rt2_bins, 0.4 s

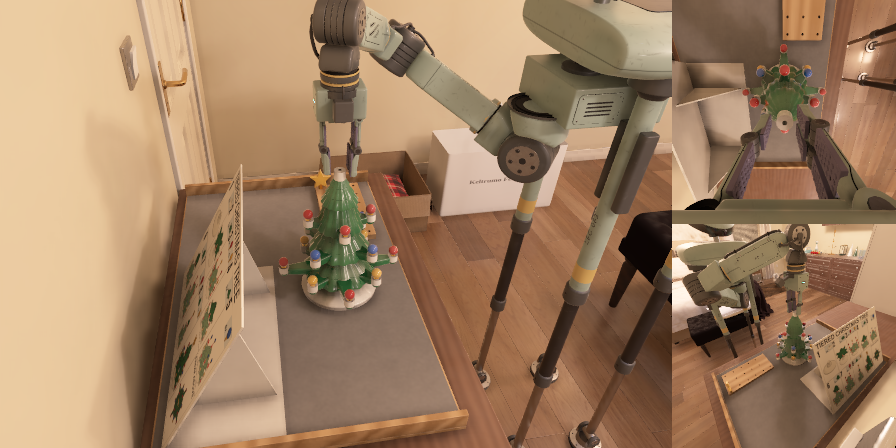R 661 107 304, 0 0 -100, -100 1 0, 32. Base. Camera 798 901 756, -13 -80 -59, -99 16 0

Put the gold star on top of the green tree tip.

0 128 114 144 128 128 114 195 128 128 128
